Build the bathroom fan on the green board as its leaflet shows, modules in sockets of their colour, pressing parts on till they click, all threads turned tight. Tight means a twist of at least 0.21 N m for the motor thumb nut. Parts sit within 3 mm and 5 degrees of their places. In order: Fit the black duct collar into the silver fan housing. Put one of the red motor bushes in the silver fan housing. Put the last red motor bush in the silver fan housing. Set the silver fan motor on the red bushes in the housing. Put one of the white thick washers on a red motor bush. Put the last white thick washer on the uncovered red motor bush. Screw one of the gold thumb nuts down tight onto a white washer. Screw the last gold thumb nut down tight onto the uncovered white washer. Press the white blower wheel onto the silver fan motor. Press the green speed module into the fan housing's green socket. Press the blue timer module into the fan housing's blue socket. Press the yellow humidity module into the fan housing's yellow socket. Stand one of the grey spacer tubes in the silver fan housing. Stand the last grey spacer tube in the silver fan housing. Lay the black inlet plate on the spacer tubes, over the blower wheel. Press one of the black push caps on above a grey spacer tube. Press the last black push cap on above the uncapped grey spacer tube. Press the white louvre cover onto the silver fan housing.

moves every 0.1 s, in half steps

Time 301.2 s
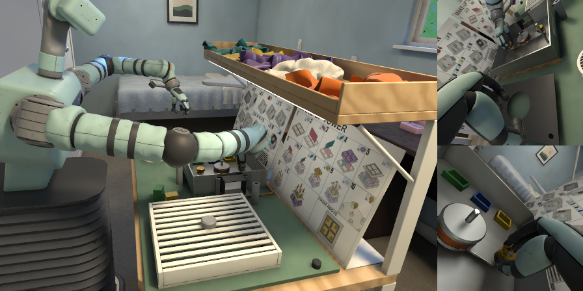C522 R525620499498598519491481598020t513528604i518561605m503562605e478571418 L464595567501600500418500557019t514483590i514439592m505464562e375552603

R501494506500562500500t502518493i499489497m500493498
R500496504501570497500t502521491i499488497m500493498
R500496504502568499500t505525489i498486496m501494498e505398504
R497496504503556501500t506526489m501496499
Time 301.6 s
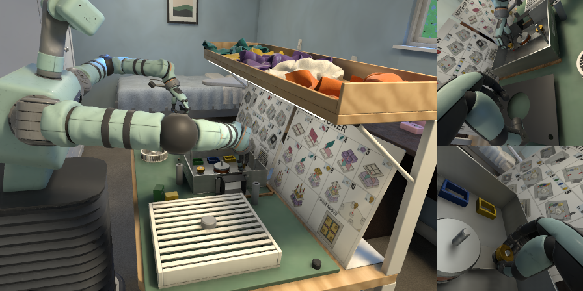C522 R526620499508598516539482590019t510527604i519558605m503558604e480556412 L463595566501600500418500557019t514483590i514439592m505464562e375552603

R496496502502542499500e494424537
R496496502500538500500t509525489
R496494502502534499500
R500494500502522499500t513525489
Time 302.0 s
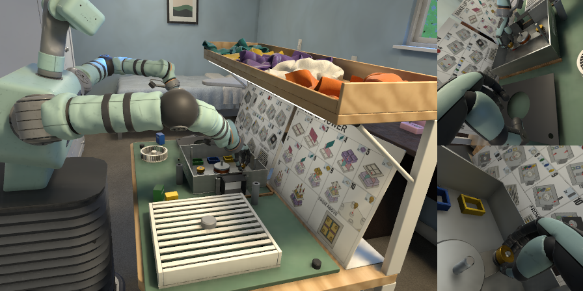C522 R525620500512598514563482576018t505528603i519558605m504559605e479548415 L464595567501600500418500557019t514483590i514439592m505464562e375552603

hold
Rt516525489m499494498
hold
R500494500502506499500
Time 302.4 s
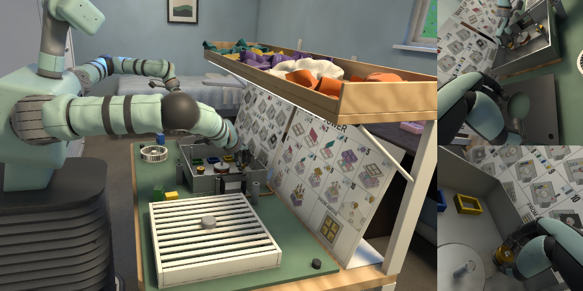C522 R525620500512598514565482573018t506528603i519558605m503558604e479548415 L463595566501600500418500557019t514483590i514439592m505464562e375552603

R498496501502520499500t517525489m500496499
R499494503500536500500
R499494503500542500500t518525488i497485495
R497494504502540499500
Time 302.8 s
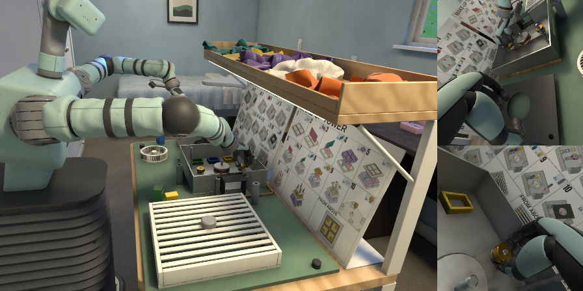C522 R526620499515598510580482558016t509529603i518559605m503555604e479551415 L464595566500600500418500557019t514483590i514439592m505464562e375552603

R495494507502524499500m501498499
Ri499485496
hold
Rt516524489
Rt512517493i499489497
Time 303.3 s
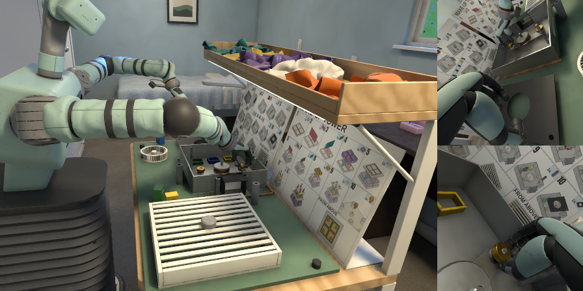C522 R526620499516598509585481549014t509529603i517559605m504553603e480552417 L464595566500600501418500557019t514483590i514439592m505464562e375552603

R496494505502494499500t504505499i500497499
R496494502502490499500t500499500i500501500m500501500
R496494502500490500500i500501500m500502500
R498494501500490500500t501499500i500502500m500503500e500494504
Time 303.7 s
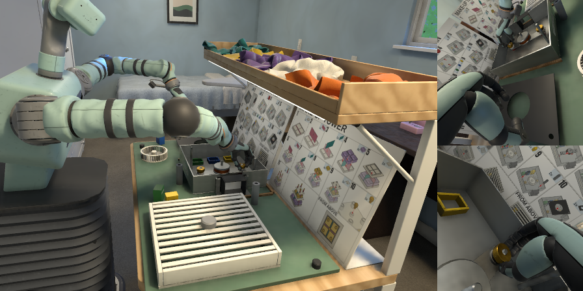C522 R526619499516598510582481554018t507527603i517560605m504555603e480551415 L464595567501600500417500556019t514483590i514439592m505464562e375552603

Rt502499500i500503500m500503500
R497496499500496500500t503492500i500506500m500507501
Rt506488500
R499496498t507488500i500502500m500504501
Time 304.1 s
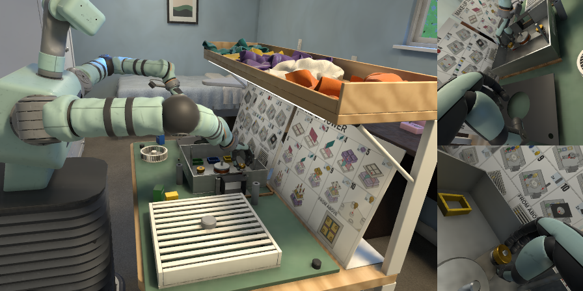C522 R526619499515598511580481557031t510520603i518565605m504561604e480550415 L463595567501600500417500556019t514483590i514439592m505464562e375552603

R499490498t503494501i500499500m500502501
R498482496t501499501i500498500
R498470496m500501501
R498464496
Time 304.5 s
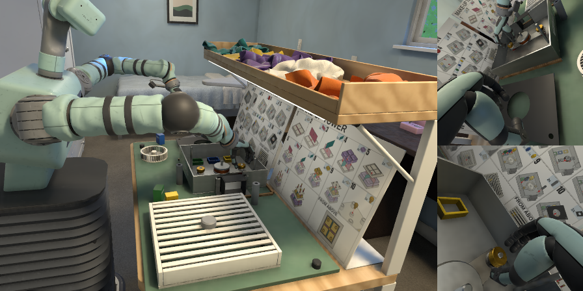C522 R526616499515598511580481557037t513514604i517564605m504563605e479548415 L464595567501600500418500557019t514483590i514439592m505464562e375552603

R496476497
hold
R499496498
hold
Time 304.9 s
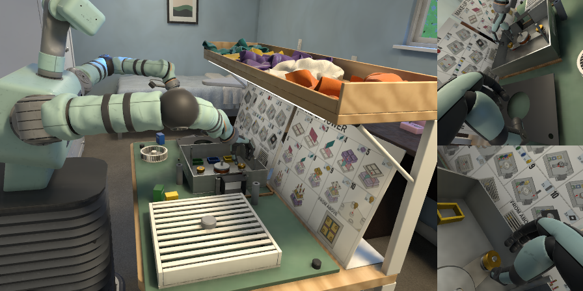C522 R526613499515598511580481557037t513515605i517564605m504563605e479547415 L463595567501600500417500557019t514483590i514439592m505464562e375552603

hold
Lt500502504i500496505m500500505
Lt500509511i500487512m499498520
Lt502520513i502478512m498473538
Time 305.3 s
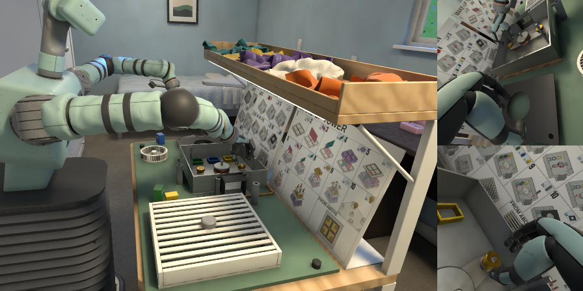C522 R526613499515598511580481557037t513515605i517564605m504563605e479546415 L463595566501600500418500557029t514488598i513429601m505464576e375552603

Lt501524509i503480507m498451536
Lt499519502i504489502m499455522
Li503495499m500470505
Lm500487499
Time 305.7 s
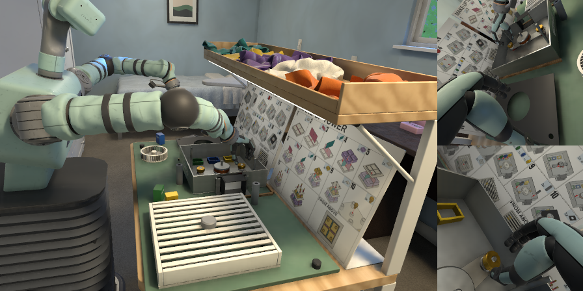C522 R526613499515598511580481557037t513515605i517564605m504563605e479546415 L464595567501600500418500557081t514510603i517413605m503414606e375552603

Lt499501500
hold
Lm500499500
Li500496499
R498492496t500502500i500498500m500499500 L496498493500502500500t500497501i500501500m500504500
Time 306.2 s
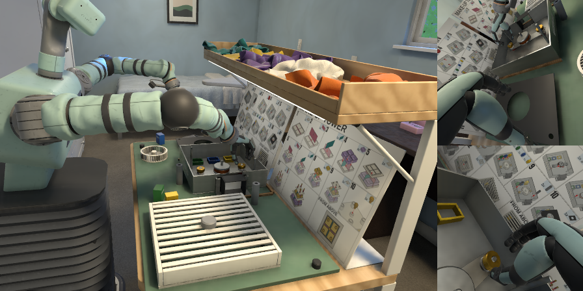C522 R526613499515598511580481557036t513515605i517564605m504563605e479546415 L463595566501600500418500557081t513511603i518414605m503410605e375552603

R500472491t500507499i500496500m500498500 L486498478500514500500t500491501i500507500m500510500
R502450478502502499500t500502500i500498500m500499500 L475500461500528500500t500489501i500510500m500513500
R505442450502508499500t500507499i500496500m500497500 L465502442500542500500t500488500i500508499m500513500
R511444422502512499500t500498500i500501500m499500500e487462441 L457504426500554500500t500489500i500508499m500512500
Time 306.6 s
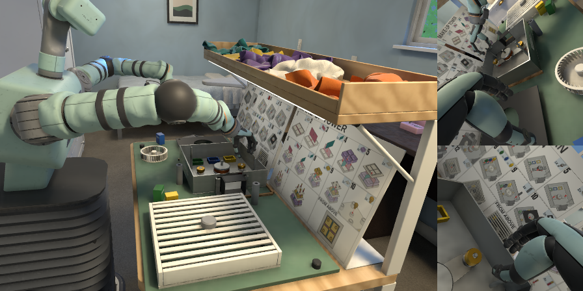C522 R527603492517598511582480554028t513520604i517560605m504561605e478541409 L458596557501600500434500575060t513498605i517425605m503425605e376553603

R514456405502514499500m500501500e484466434 L453504418500558500500t500488500i500511500m500512500
R516468397499516498500 L452508417501560502500t500487500i500512500m500511500
R519480393499518498500 L452516417501560502500t500496500i500501500m500501500
R518486391502518499500 L454526420498558501500t500492499i500503499m500501499
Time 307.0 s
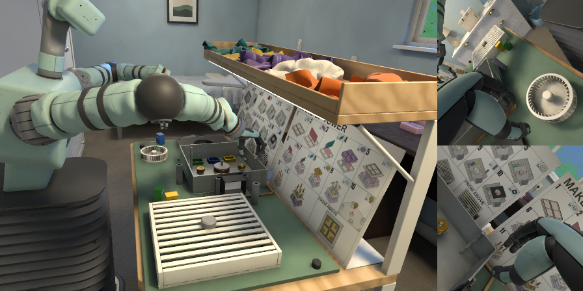C522 R531597469520598510587478543033t513517604i517562605m504562605e473536392 L447600539501600501473499596040t513487605i517434605m503434605e382558603

R518488391502518499500 L461544430498552501500t500498500i500503500m500503500
R516490392499518498500 L469558444501540502500t500501500i500501500m500500501
R516490397499516498500e469494444 L478556466501524502500t500497500i500503500m500502500
R515490404499516498500e471496452 L488544486500510500500t500499500m500502500
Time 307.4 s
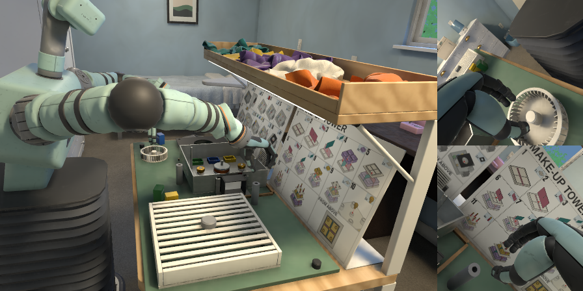C522 R535595446522597508592477532033t513517604i517562605m504562605e466535377 L442611530500600501498499600034t513484604i517437605m503436605e389569601

R511490422499514498500e474496464 L495522496t500496500m500502500
R505494445499508498500 Lt500492499i500505500m500503500
R504496473500504500500 L499498503500500500500t500498500i500501500m500501500
Lt500502500i500499500
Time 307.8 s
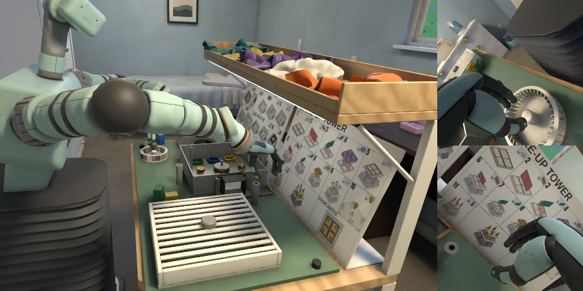C522 R537595436523597507593476527033t513517604i517562605m504562605e461535370 L442613530501600501499499600027t513479604i517440605m503439605e389571601

L497498499
hold
hold
L500500500
L500518500
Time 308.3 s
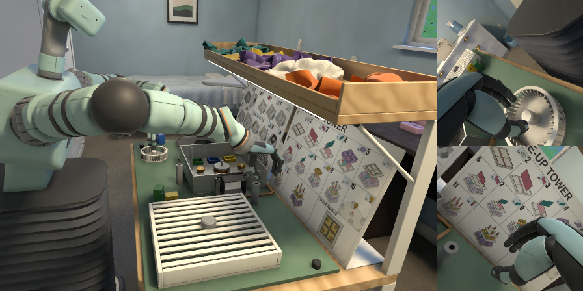C522 R536595436523597507593476527033t513517604i517562605m504562605e461535371 L442614529501600501499499600031t513482604i517439605m503439605e389572600

L498538501
L498544501
L500538500
L498520501500500500500
